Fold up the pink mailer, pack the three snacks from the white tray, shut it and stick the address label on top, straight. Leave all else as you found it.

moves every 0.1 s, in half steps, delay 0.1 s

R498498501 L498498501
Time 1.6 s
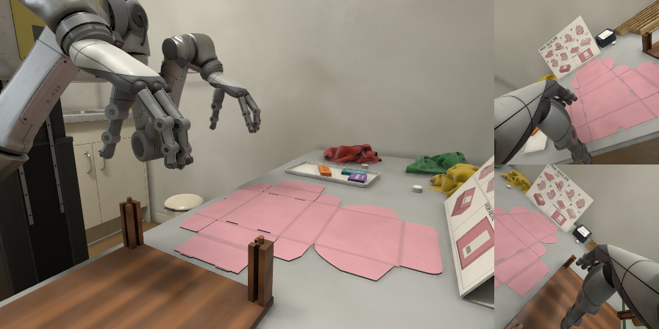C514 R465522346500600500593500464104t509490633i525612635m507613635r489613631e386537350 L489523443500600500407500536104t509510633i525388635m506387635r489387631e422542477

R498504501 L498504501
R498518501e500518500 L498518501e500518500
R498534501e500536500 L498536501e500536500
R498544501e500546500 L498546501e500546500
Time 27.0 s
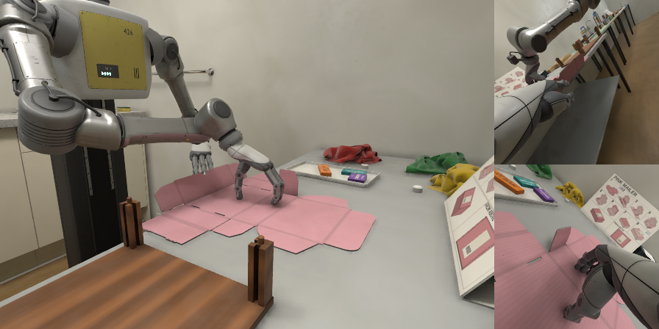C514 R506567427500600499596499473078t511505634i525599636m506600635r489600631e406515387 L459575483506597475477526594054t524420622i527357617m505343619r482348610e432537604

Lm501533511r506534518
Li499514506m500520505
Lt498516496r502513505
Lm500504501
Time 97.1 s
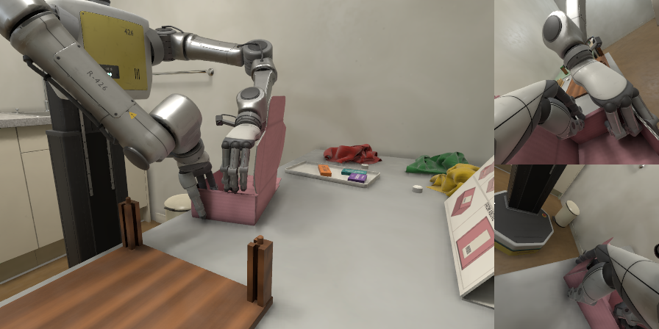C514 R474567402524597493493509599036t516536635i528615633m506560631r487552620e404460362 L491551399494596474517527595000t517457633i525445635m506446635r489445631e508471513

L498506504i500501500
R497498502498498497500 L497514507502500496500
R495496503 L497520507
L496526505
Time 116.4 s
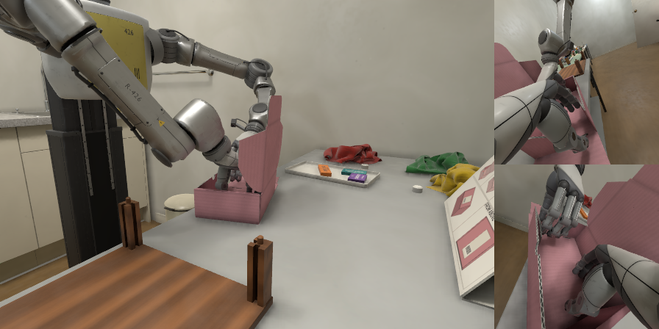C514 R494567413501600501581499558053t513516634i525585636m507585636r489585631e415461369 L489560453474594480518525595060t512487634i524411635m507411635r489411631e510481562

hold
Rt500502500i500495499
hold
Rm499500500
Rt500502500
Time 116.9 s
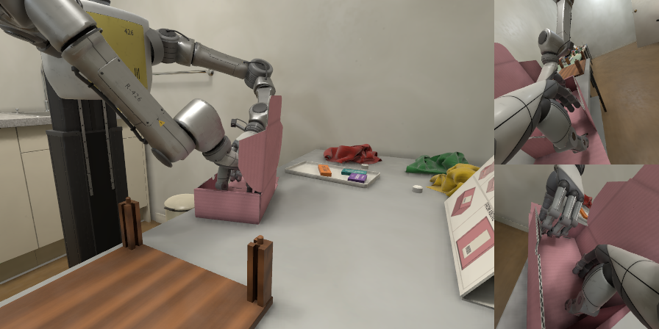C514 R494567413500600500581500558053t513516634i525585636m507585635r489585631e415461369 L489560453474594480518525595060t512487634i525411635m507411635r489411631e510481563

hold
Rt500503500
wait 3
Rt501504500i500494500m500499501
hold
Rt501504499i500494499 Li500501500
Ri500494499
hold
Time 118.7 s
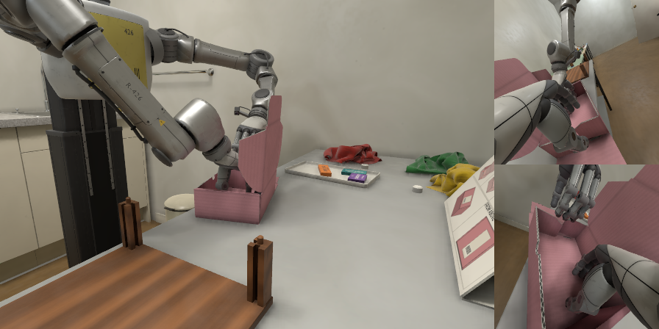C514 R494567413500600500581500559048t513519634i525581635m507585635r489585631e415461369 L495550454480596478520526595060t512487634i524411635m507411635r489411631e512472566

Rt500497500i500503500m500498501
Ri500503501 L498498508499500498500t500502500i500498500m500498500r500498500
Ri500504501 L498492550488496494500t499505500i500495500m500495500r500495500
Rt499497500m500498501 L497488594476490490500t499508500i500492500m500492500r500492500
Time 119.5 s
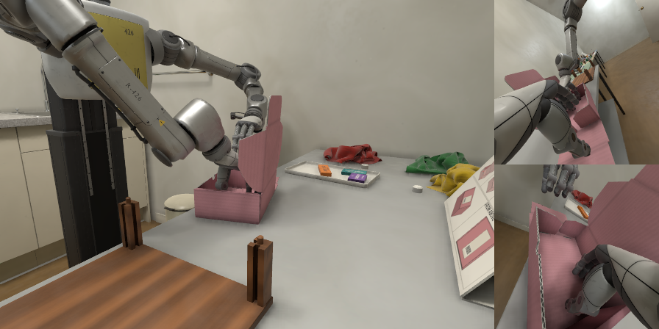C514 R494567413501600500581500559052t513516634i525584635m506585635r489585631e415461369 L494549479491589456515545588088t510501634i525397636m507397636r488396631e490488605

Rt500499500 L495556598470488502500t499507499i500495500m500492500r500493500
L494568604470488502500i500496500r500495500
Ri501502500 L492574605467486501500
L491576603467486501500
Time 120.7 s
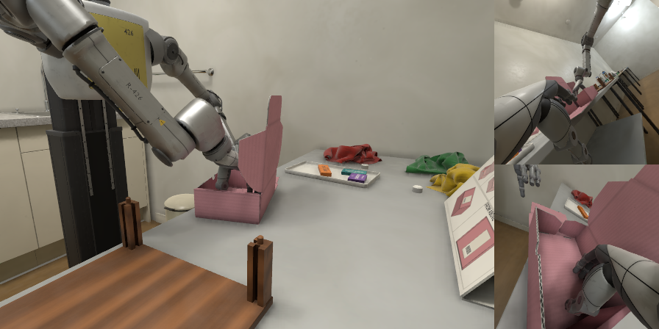C514 R494567413500600500581500559052t513517634i525587636m506583635r489585631e415461369 L493572511497566425503575566104t509510633i525389635m507387636r488386631e451515619

Ri500496500 L519566482493502500500
Rt500501500i500496500m500501500 L516560474494502502500
Ri500496500m500502500 L510546462496502501500
Ri500495500 L505518455500504500500
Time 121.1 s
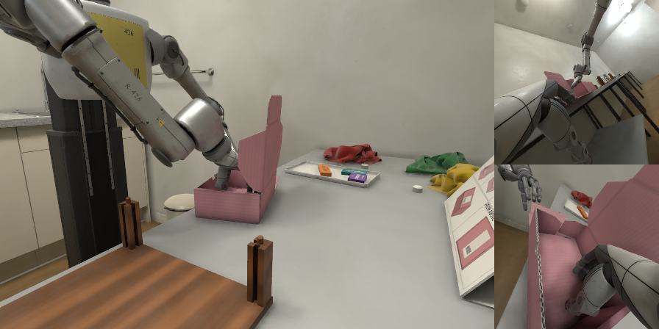C514 R494567413500600500581500559052t513516634i525587636m506582635r489585631e415461369 L497585506496562421503579561104t509510633i525389635m507387636r488386631e454526608

Rm500502500 L504486461502506499500
Ri500494500m500502500 L504456471504508499500
L501438480509510499500
Rt500502500i501496500 L501428480513512498500m499497499
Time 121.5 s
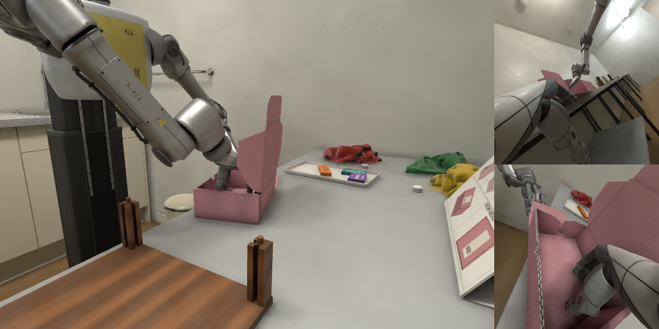C514 R495567413500600500581500558052t513516634i524584635m506585635r489585631e415461369 L498581500492562422506578562104t509510633i525389635m508390636r488386631e459523608

Rr500501500 L500426478516512499500m498497499
Rt500503500i502497500 L498442482515508497500m498497500
Ri502497500 L498470489509504499500
Ri502497500 Lm499498500
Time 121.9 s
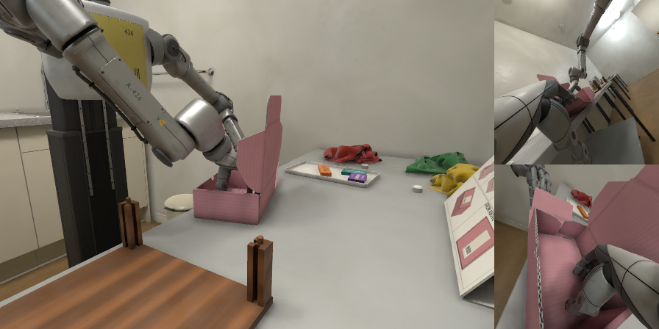C514 R495567413500600500581500558052t513516634i524584635m506585635r489585631e415461369 L498568497488569429512572568104t509510633i525389635m506387635r488386631e466513611

L499498498
Ri501498500
L498486489504504499500t501494501i500502500m500504500r500504500
L499462477511510498500t501491501i500506500m501507500r500507500
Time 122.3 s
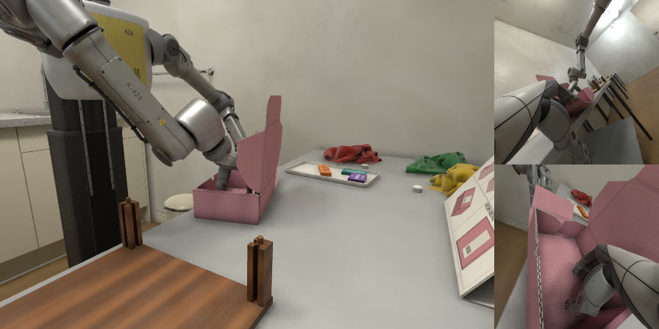C514 R494567413500600500581500558052t513517634i525584635m506586635r489585631e415461369 L498568497487569429512572568104t509510633i525389635m506387635r488387631e467513611

Rt500502499 L498446462515514497500t502489500i500508500m501510500r500510500
Rm500499501 L497444456517516496500t502490500i500507499m501510500r500510500
L496450452514516495500t502490500i500507499m500510500r500510500
L495452447514516495500t502490500i500509500m500510500r500510500
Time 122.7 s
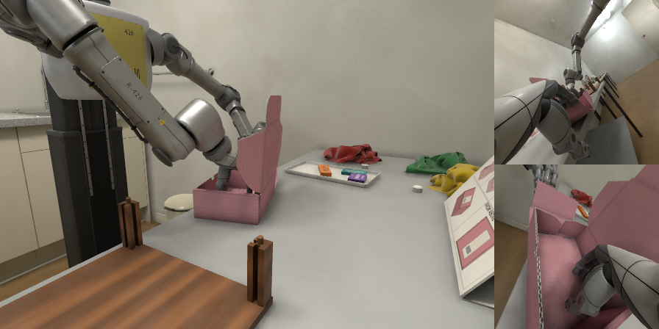C514 R495567413500600500581500558050t513518633i525584635m506585635r489585631e415461369 L497558490483576438521565573080t511496634i525399636m506401635r488399631e479503607

Rt500499501i501499501r499500500 L493460444514518495500t501495500i500510500m500505500r500505500
L491468438514518495500t501496500i500505500m500505500r500505500
L490478436510518500500i500504500r500505500
Rt500498500i501500500 L490488436506518505500t500492500i500504500m500503500r500504500
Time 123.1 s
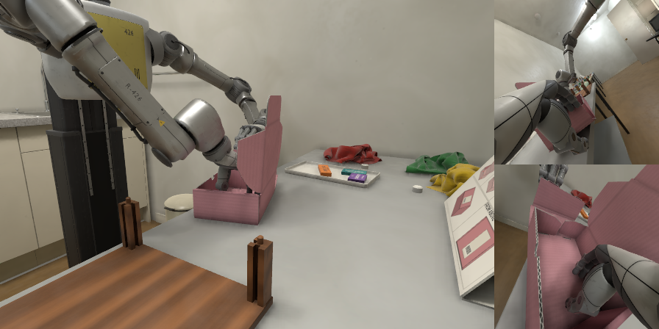C514 R495567413501600500581500558050t513518634i525583635m506585635r489585631e415461369 L496551480479581446530558576063t512489634i525409635m506409635r489407631e489497600

L490498439503516512500t501481498i500510499m500505499
L490506444502514520500t500501500i501500500m500499500
Rt500497500i501501500 L491508445502510520500i500497500m500498500
Rm501499501 L493504444506506515500r500498501
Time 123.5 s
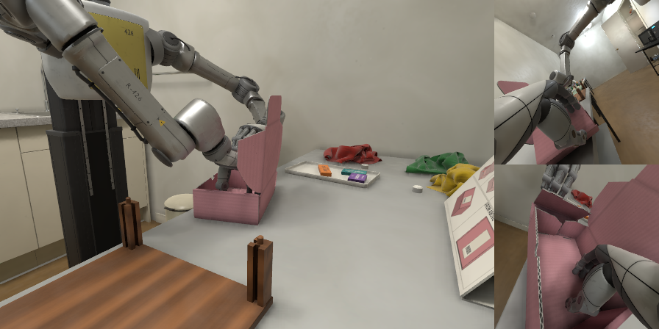C514 R495567413501600500581500558050t513518634i525583635m506585635r488585631e415461369 L494551466463580452533560573051t514480634i525414635m507412635r489412631e498499582

L495500440508502509500
L497498439511500505500r500498500
Ri500501501 L497498446514500500500t500501500
Rt499497501r500501501 L495500457519502496500
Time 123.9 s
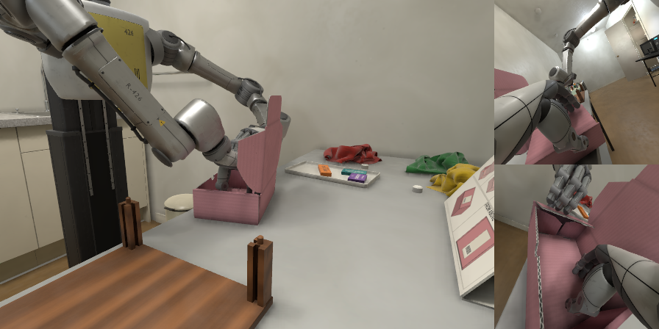C514 R495567413501600499581500558051t513518634i526584635m506585635r488585631e415461369 L493551456457579457531558575059t513486634i525412635m507411635r489410632e501500572

Ri500502501 L494504470523502491500
L494506480525502487500
Rr500499499 L494506487526500485500m500501501
L494508492526500485500r500501500
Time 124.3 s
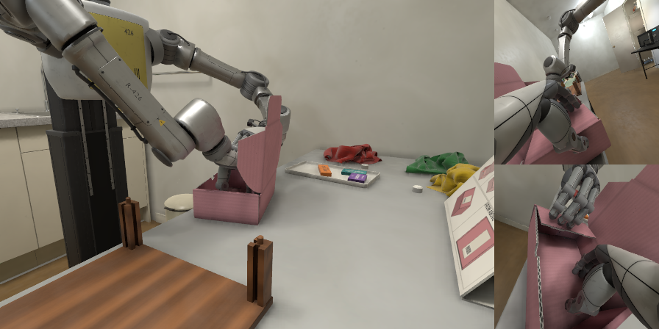C514 R495567413500600500581500558052t513516634i525584636m507585636r488586632e415461369 L492552449462588473536541584060t512487634i525412635m507410635r489409631e508489560

Rt500499500i499502500 L494506495521502488500
Ri499503500 L496502498513502494500r500501500
hold
Rm500498500
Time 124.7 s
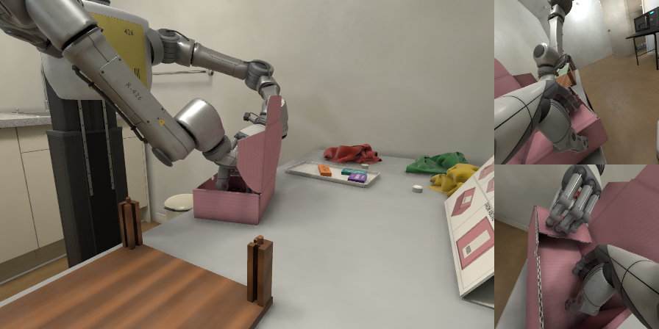C514 R494567413500600500581500559052t513517634i525585635m507585635r488585631e415461369 L491554449468593484538528588060t512487634i525412635m507411636r489410631e511482556

hold
L498504497504500495500t501496500i500503500m500504499r500503500
L497510495513498487500t501495500i500505500m500506499r500505500
L495512493520498479500t501495500i500505500m500505500r500505500
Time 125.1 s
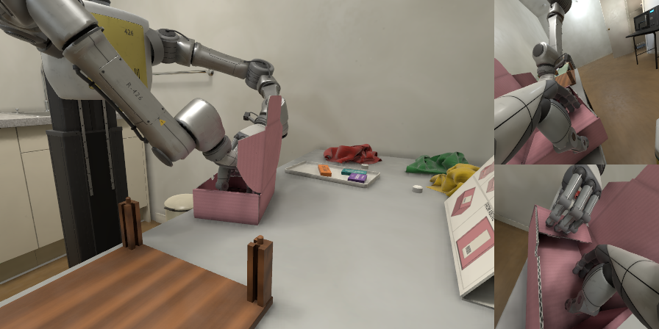C514 R494567413500600500581500559052t513516634i525585635m506585635r488585631e415461369 L491554449470594486539526589057t513486634i525413635m507412635r489412631e512479554

L495512493523498477500t500501500i500505500m500505500r500505500
Rt500499499 L495514493525498476500i500504500m500505500r500505500
L495516493525498476500t500501500i500499500m499502500
L498518497517496476500t501491500i500502500m499501500r500504500
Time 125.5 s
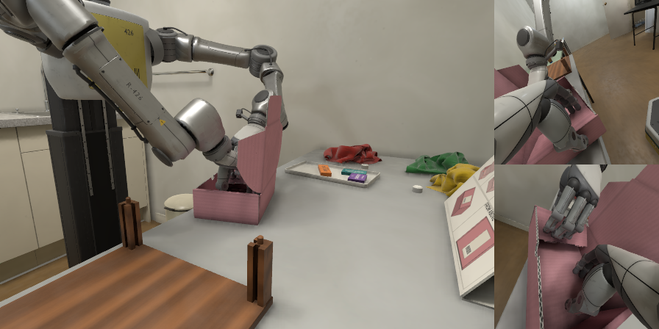C514 R494567413500600500581500559053t513516634i525585635m506585635r488585631e415461369 L491557448486599501540504592051t513486634i525419635m507417635r489419631e514464541

Rt500501500 L497522499510494476500t501491500
L499528506500494478500
L498532508488492479500t500492499i500505500m500503500r500503500
Rt500501501 L498528508485494486500t500492499i500506500m500504500
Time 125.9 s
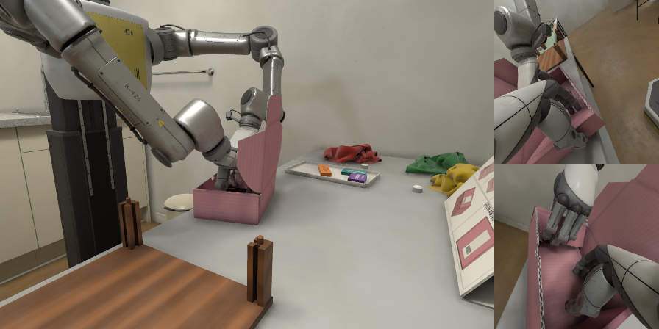C514 R494567413501600500581499559053t513516634i525585635m506585635r488585631e415461369 L492563448502600505535494593045t514480634i525420635m506418635r489422631e514456533

Rt500502501i500501501m501497501 L498514504493498493500t500492499i500506499r500503500
Lt500491499i499506499m500504500r500503500
Ri501501500 Lt500490498i499506499m500504499r500503500
Lt500488498i500506499m500504499r500503500
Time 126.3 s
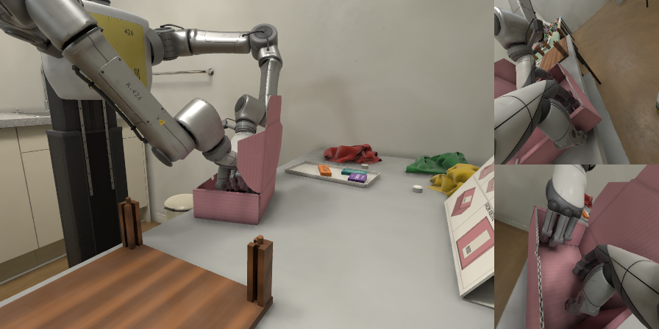C514 R494567413500600500581500559052t513516635i525585636m507585636r488585631e415461369 L492565449507600500533497594036t514476634i524425635m506423635r489426631e514455532

Rm500498500 L500500500t500487498i500507499
L501500502499498498500t500486497i500507499m500502500r500502500
Rt500502499 L501500502t500485497i499508499m500503500
L501498502499498498500t500485496i499508498m500504499r500502500
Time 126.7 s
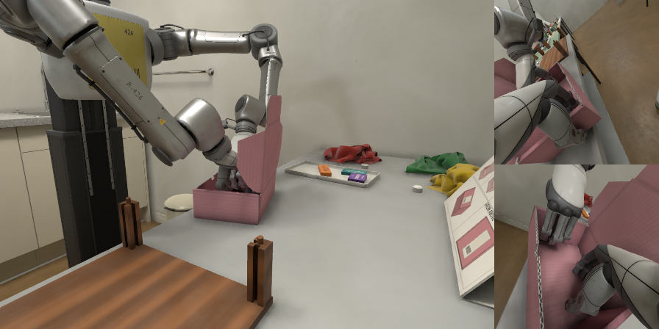C514 R494567413500600499581500558053t513516635i525585635m507584635r488585631e416460369 L492565450508600500532497595029t515473633i525429635m506427634r489429631e514454532

Rt501503499 L501498502t500484496i499508498m500504499r500502500
Ri500501501 L501498502499498498500t499483496i499508498r500503500
L502498503t499483496i499510497m500502500
Rm499498501 L502498503501498497500t499482496i499512497m500503500
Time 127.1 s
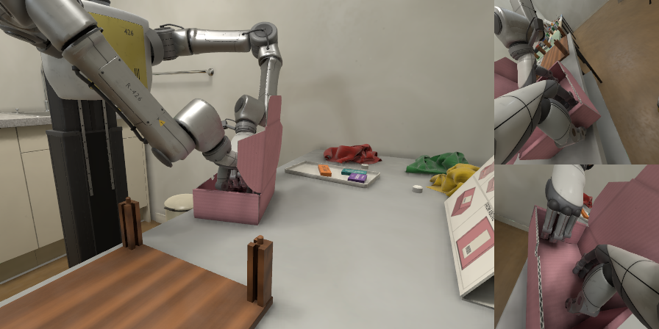C514 R494567413500600500581500559050t513518633i525585635m507584635r488585631e415461369 L493565451509600500531498595024t515470633i525430635m506430634r489431631e514454532

Rt500499501 L503500505t499482495i499514496m500505499r500502500
Rt500498501 L503500505499498498500t499481494i498516495m500506498r500503500
Rm500498500 L505500507499498498500t499479493i498517495m500507498r500504499
Ri501500500 L503498505501500497500t499479493i498518495m500508498r500505498
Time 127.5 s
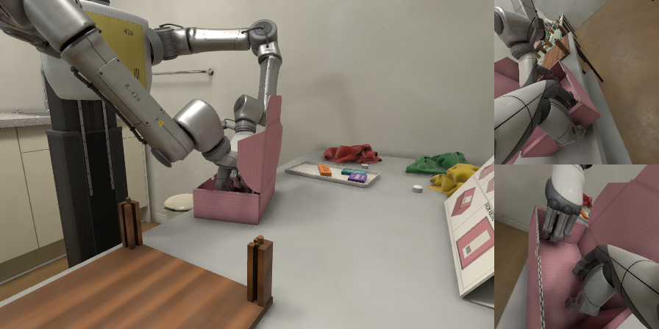C514 R494567413501600500581499559050t513519634i524585636m506585636r488585631e415461369 L493565451510599499530498596021t516467633i525429635m506430634r489433632e514452532

Rt500497500 L503496505499500496500t498479492i498518494r500506498
L502496503499500496500t498477492i497518494m500508497r500504499
L501494502t498477491i497517494r500503499
Rt500497500 L501492502501500497500t498477492m500506498r500503499
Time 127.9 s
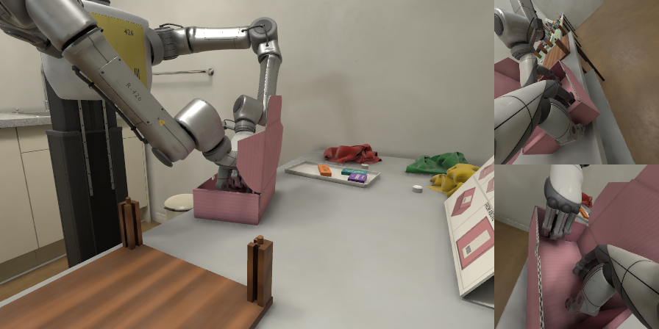C514 R494567413500600500581500558050t513518634i525585635m507584635r488585631e415461369 L494565452512599498530498595012t516463633i525435634m507435633r489437630e514450530

L500492500499500496500t498476491i498515495m500506499
Rm499499500 Lt497476490i498515494m499506498
Lt497476489i498515494m499506498
Lt497474489i497516494m500507498r500501500
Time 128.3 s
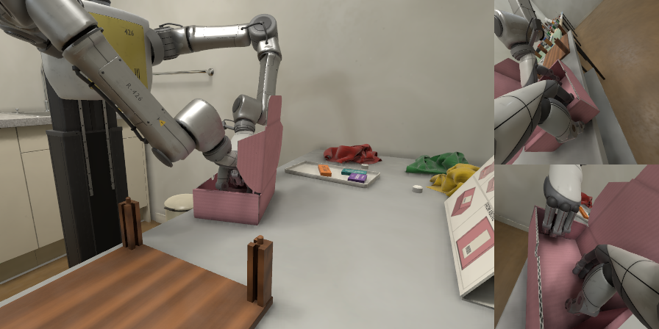C514 R494567413500600500581500559051t513517634i525584635m506584635r488585631e415461369 L494565453514599498529498596004t517460632i525439634m506439633r489439630e513448529

Rm500500501 Lt497473488
Rt500497501 Lt497470486i496517493m500507497r500501500
Rm500501501 L499494498t498469485i497519492m499509496r500502500
L499496498t497468485
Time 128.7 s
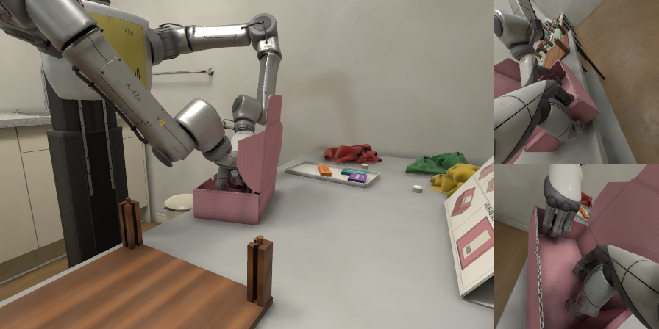C514 R494567413500600500581500558051t513517634i525585635m506584635r488585631e415461369 L494565453514599498529498596004t517460633i523440634m507440633r489440630e513448529

L499502498t497466484i497520491m499510496r500502499
Rm501501501 L497508499t497465483r500503499
L497514499t497465483r500502500
L497516499t497464483i494518492
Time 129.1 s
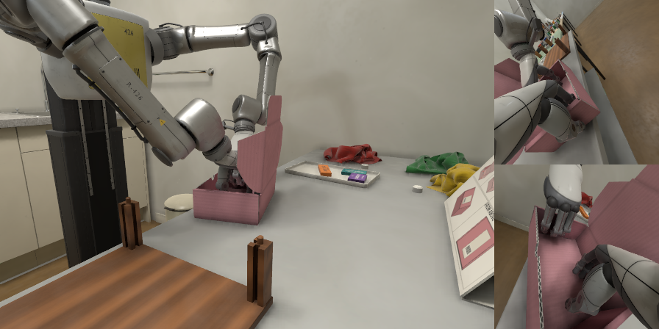C514 R494567413500600500581500558051t513517634i525585635m506584635r488585631e416461369 L494565452514599498529498596003t517461633i527441634m506441633r489441630e513449528

Lt497464483
Rm501501500 Lt505463482i496520491m500508497r500503499
Rt500497499 Lt505463481
Rm500502500 Lt505463481i499520490
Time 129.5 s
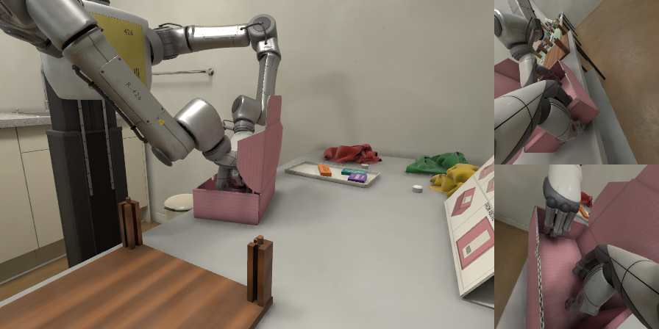C514 R494567413500600499581500558051t513517634i525585635m507584635r488585631e416461369 L494565452514599498529498596003t517461633i523441635m506441633r489442630e513449528

Ri501499501 Lt504469486i497516492m500506497r500502499
Rt500501500m500502501 L498510501t502476491i497512495m500503499r500501500
L498508501t502481493i499509496m500502499
Rt500502500 Lt501484495i500508497m500502499r499500500
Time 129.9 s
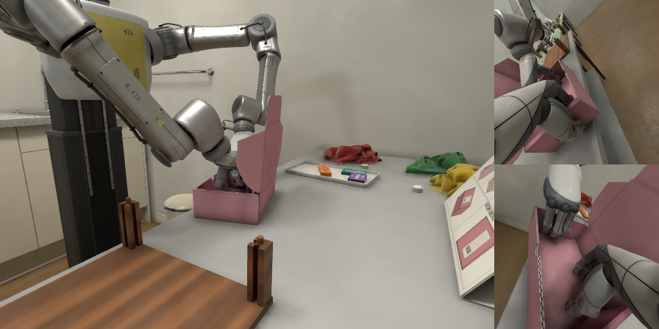C514 R494567413501600500581499558054t513515634i525585636m507585635r488585631e415461369 L494565452514599498529498596004t517461633i523441635m506441634r489441630e513449528

Ri501499500 Lt501486496i500507498m500501500
L497508499t501488497i499506498
Lt501489497m500501500
Lt501490497i499505498
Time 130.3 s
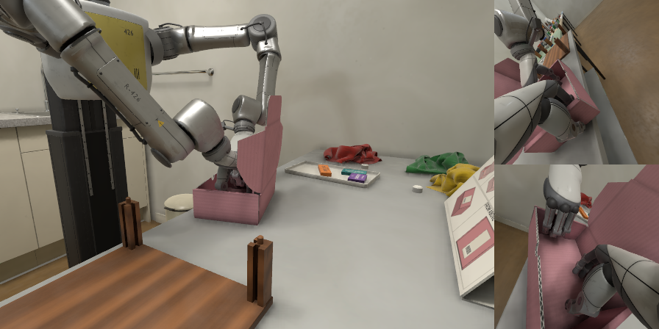C514 R494567413501600500581499558053t513516634i525585636m507585635r488585631e415461369 L494565452514599498529498596005t517462634i524441635m507440634r488441630e513449528

Lt501490497r501500500
Rt500501501 Li500504499m499500500
Lt501491498r500499500
hold
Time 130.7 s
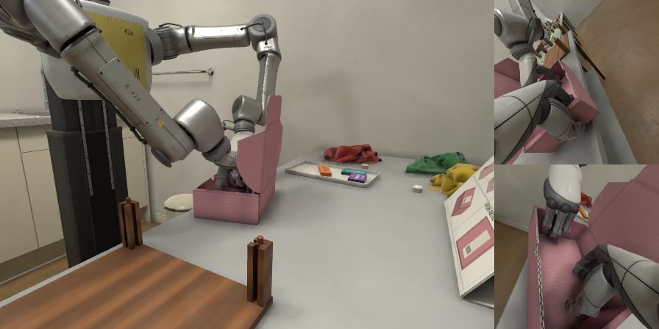C514 R494567413500600500581500558052t513517634i525585636m507585635r488585631e415461369 L494566452514599498529498596006t517462634i525440635m506440634r489441630e513449528

Rt500501500i501498500m499500500 L497508499m501501500
L497510499
L498510501
Rr500501500 L498508501
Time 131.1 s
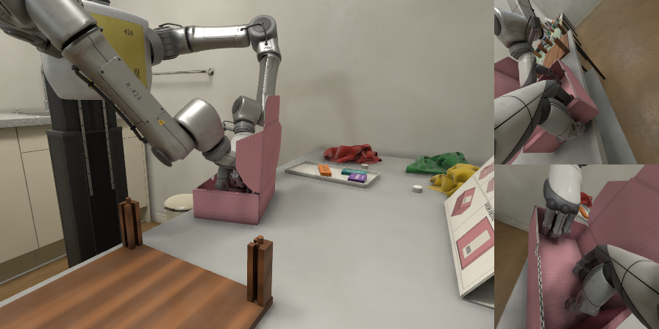C514 R494567413500600500581500558052t513517634i525585635m506585635r489585631e415461369 L494566452514599498529498596006t516462634i525441635m507440635r488440630e513450528

Rm500500501
hold
Ri500497500r500501501
hold
Rr500501500
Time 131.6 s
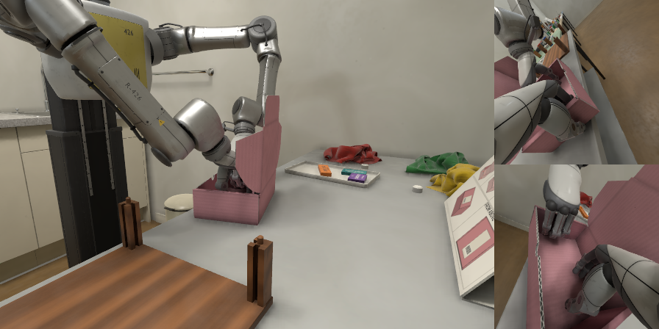C514 R494567413500600500581500558052t513517634i525585635m506585635r489585631e415461369 L494566452514599498529498596006t516462634i525441635m507440635r488440630e513450529

Ri500497500
Lt501495499i499502499
Ri500496500 L497504499t500499500i500501500m499500500
Rm501500501 Lt500501500i500499500m500499500r500499500
L497500499
Rr499502500 Lt500500499i500498500m501498500r500498500
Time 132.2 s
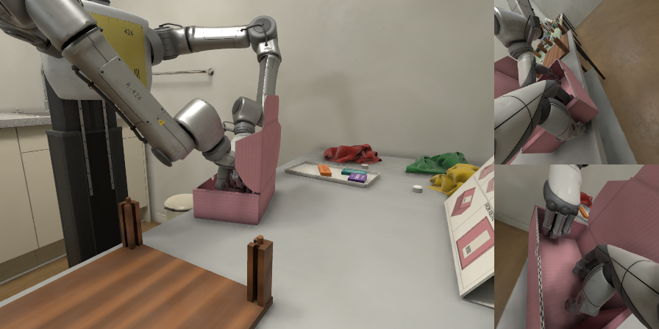C514 R494567413500600500581500558052t513517634i525585635m506585635r489585631e415461369 L494567452514599498529498596008t516464635i525441635m507440635r488440630e513450528

L498498501t500500499i500498500m500498500r500498500
Lt499503499i500495500m500495500r500495500
L498496501t499507500i500489500m500491500r500491501
L498472501t498509500i500488500m500489500r500489501
